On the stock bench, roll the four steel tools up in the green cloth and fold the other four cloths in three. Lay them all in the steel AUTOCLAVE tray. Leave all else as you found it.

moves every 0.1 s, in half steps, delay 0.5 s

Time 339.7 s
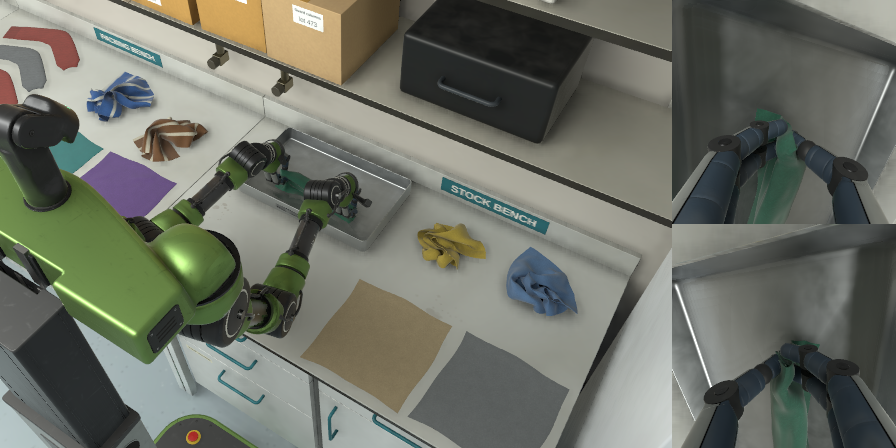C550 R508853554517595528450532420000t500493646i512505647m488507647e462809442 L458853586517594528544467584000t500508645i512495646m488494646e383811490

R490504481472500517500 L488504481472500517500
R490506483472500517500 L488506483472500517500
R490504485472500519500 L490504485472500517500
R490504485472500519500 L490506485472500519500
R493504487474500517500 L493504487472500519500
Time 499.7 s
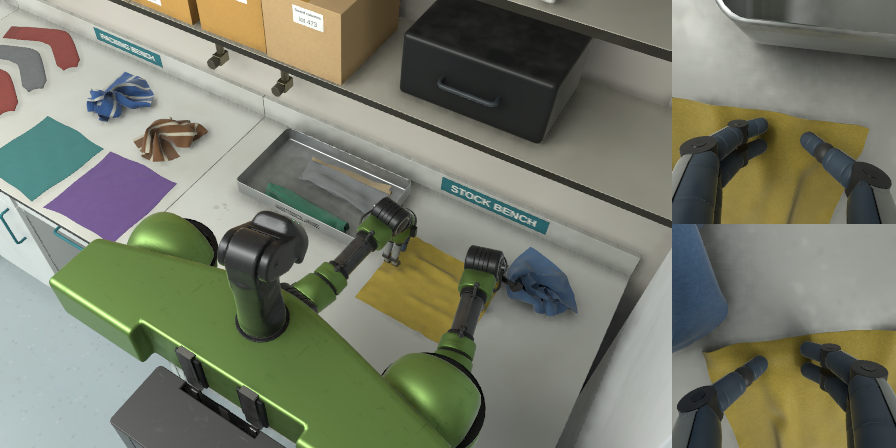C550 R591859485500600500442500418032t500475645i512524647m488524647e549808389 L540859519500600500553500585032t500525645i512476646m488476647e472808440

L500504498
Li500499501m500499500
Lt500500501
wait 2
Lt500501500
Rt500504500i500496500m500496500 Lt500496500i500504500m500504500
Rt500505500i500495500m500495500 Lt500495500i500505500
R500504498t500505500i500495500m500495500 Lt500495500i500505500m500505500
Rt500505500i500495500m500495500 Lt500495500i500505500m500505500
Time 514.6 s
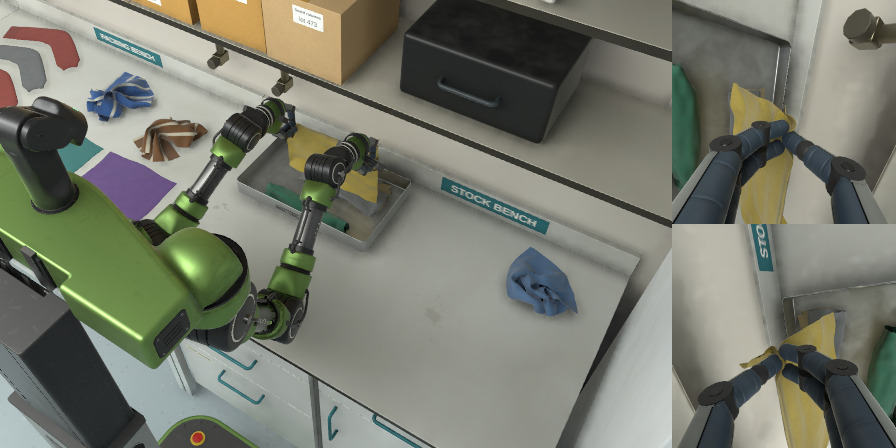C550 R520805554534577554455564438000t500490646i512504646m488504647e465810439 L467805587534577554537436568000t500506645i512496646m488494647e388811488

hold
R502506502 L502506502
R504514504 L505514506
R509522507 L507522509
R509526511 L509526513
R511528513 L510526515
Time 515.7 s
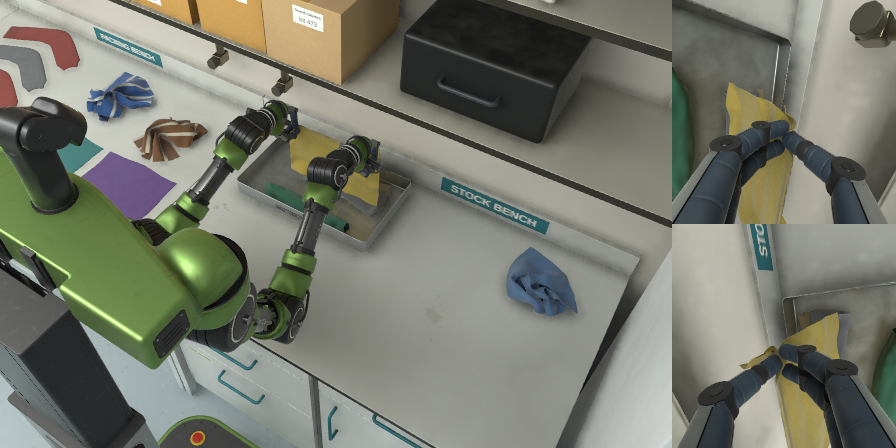C550 R522809556535576554455564438000t500490646i512504646m488504647e466810440 L469810590534577554536436567000t500506645i512496646m488494647e389810489

R512524519 L512526519
R512524519 L512524519
R512522519 L512522519
R514522519 L510522519
R514524519 L510524519
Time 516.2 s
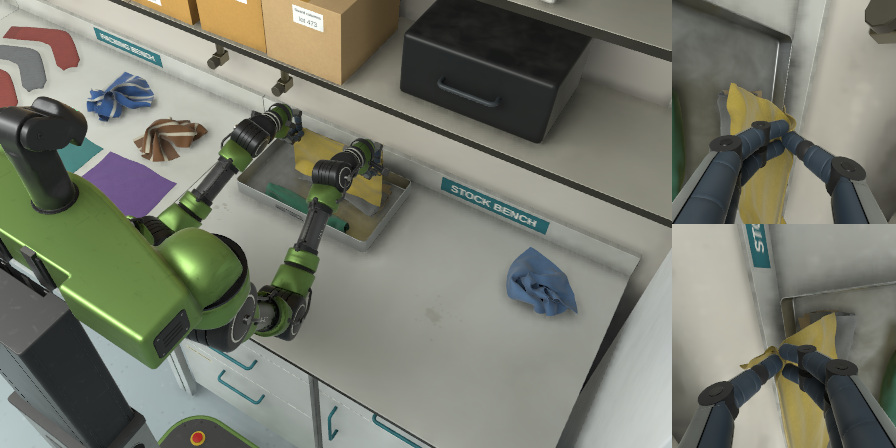C550 R523815559534577554454564438000t500490646i512504646m488504647e467809441 L471814593534577554536436567000t500506645i512496646m488494647e390810490

R514524519 L512522521
R512524519 L512522521
R512522519 L512522521
R512524519 L512524519
R512522519 L512522519
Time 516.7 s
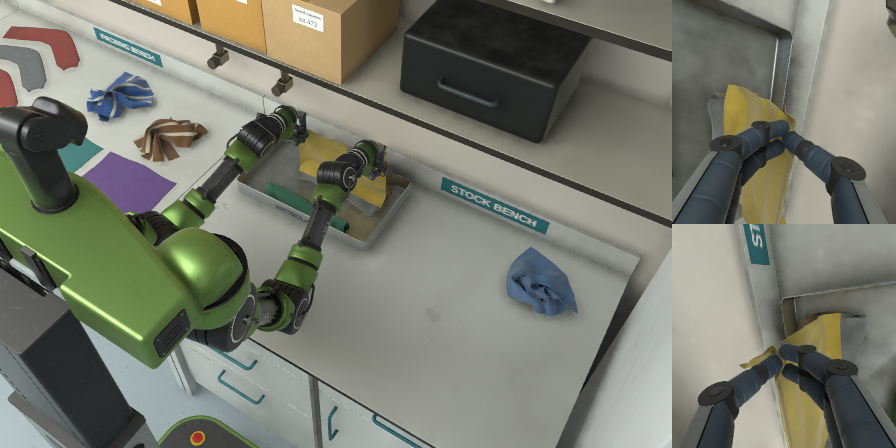C550 R526820564534577554454564438000t500490646i512504646m488504647e468807444 L474820597534577554536436568000t500506645i512496646m488494647e391808492

R514522519 L512524519
R514524517 L512524517
R514524517 L512524519
R512524519 L510524519
R512524519 L510524519
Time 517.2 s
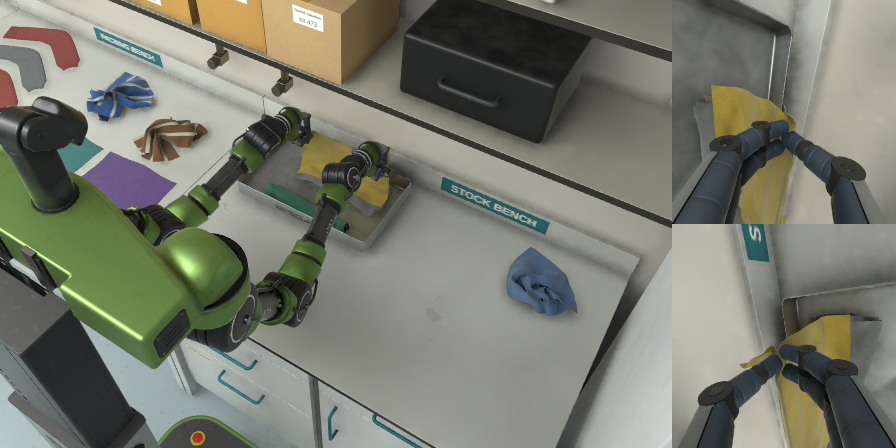C550 R529825568534577554454564438000t500490646i512504646m488504647e470804447 L477825601534577554536436568000t500506645i512496646m488494647e393805495

R512524519 L510522519
R512522515 L510522517
R509520513 L510520515
hold
hold
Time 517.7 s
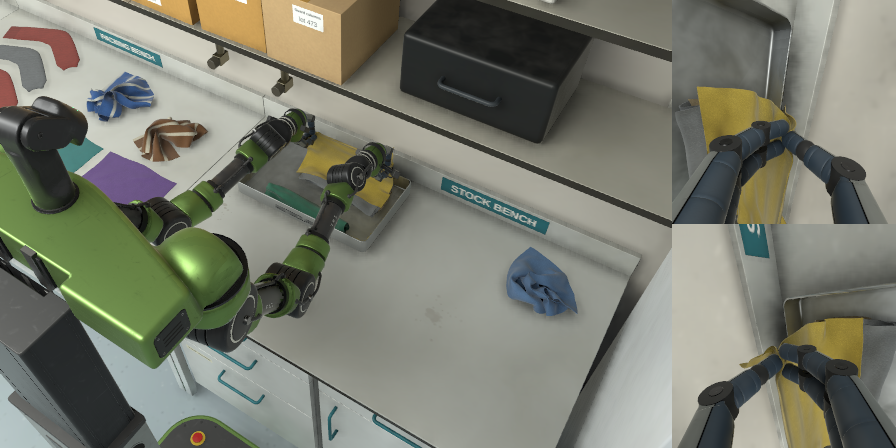C550 R532830572534577554454564438000t500490646i512504646m488504647e472801450 L479830606534577554536436568000t500506645i512496646m488494647e396802498

R500498500
hold
hold
L498498498
hold
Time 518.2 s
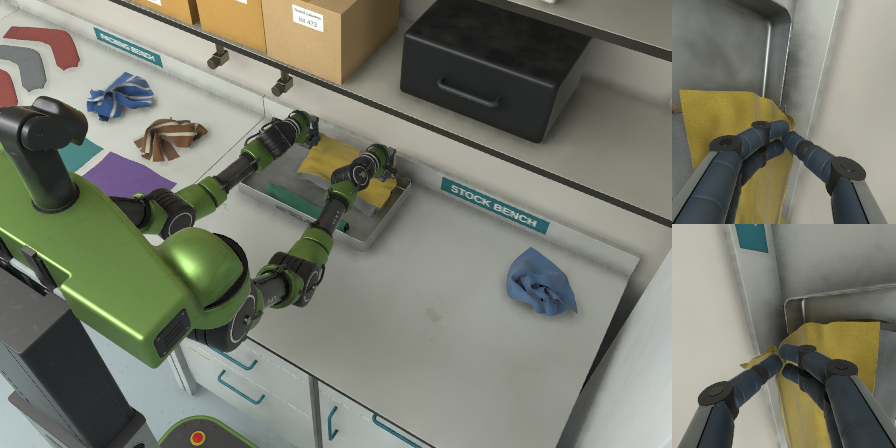C550 R534835576534577554454564438000t500490646i512504646m488504647e474797454 L482835609534577554536436568000t500506645i512496646m488494647e398798502

hold
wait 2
R499496494 L496496496
R499496492
L496496496
hold
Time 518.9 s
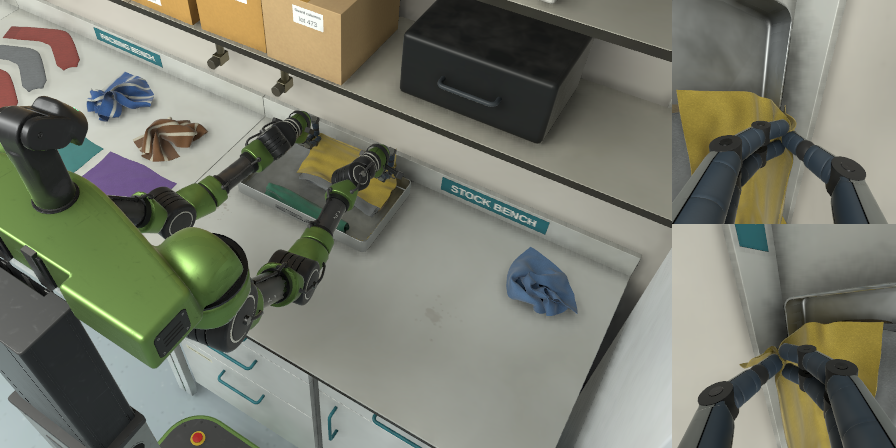C550 R534835576534577554454564438000t500490646i512504646m488504647e474796455 L482835610534577554536436567000t500506645i512496646m488494647e399798502

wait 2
R495498490 L493498491
R490502485498498500500 L488500483
R486506479 L484506478498498502500
R483510476496498500500 L481510474
R483514474 L481512472496498502500
R485514473496498500500 L483514472
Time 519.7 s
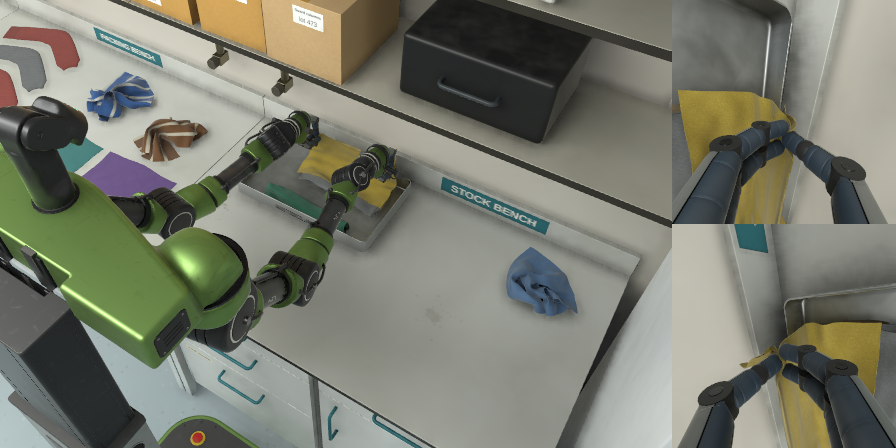C550 R534835576534577554454564438000t500490646i512504646m488504647e474797454 L482835609534577554536436568000t500506645i512496646m488494647e398798502

R485518475496500500500 L483518474496500502500
R487520475496500500500 L483518476496500502500
R488522477496500502500 L483520476494500503500
R488522477494500503500 L484520478
R488522479494500503500 L486522477494500503500
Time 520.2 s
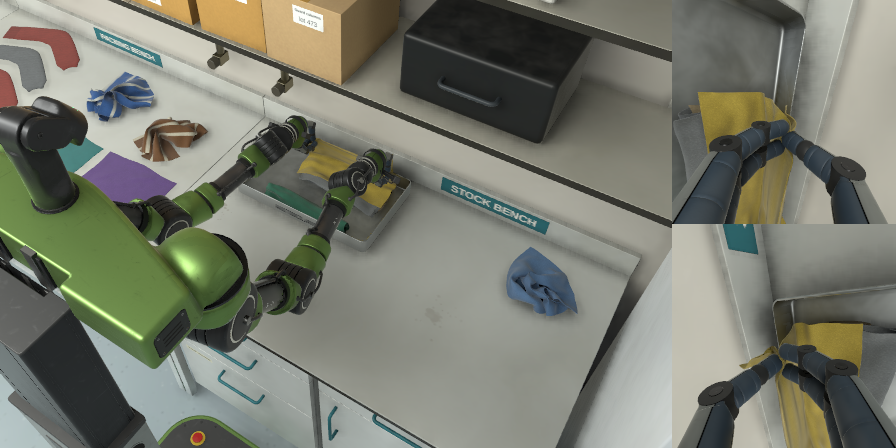C550 R531837572533578553455563436000t500490646i512504646m488504647e472800451 L479837605533578554536437569000t500506645i512496646m488494647e396802499

R488522481494500503500 L486524479494500503500
R490524481494500503500 L486524481494500503500
R490524481494500505500 L486526481494500503500
R490526483 L488528481494500503500
R490526483496500502500 L488528481
